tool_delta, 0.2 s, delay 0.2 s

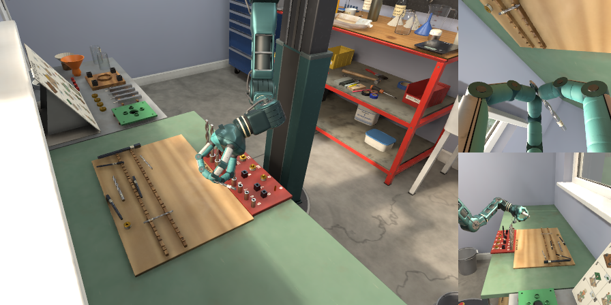R -42 515 570, -43 56 -71, 89 13 -44, 4, tips 0 -8 136, 12 7 137, -7 4 137. Base. Camera 657, 1 60 80, 100 -1 0

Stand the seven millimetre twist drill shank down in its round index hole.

R501505447533519404496t500503498i493496496m506497496 B500500500
